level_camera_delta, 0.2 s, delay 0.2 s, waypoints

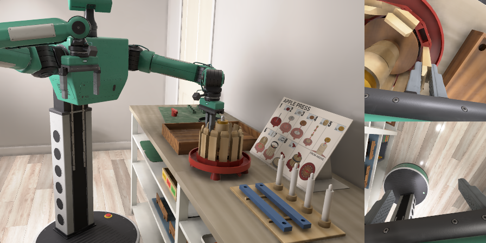R -324 209 1100, 0 100 0, -64 0 -77, 110. L 132 380 1347, -1 100 0, -52 -1 85, 13. Base. Camera 530, 1 26 97, 100 -5 0

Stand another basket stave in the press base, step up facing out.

R501500500500500500500 L501501500500500500527 B499499500
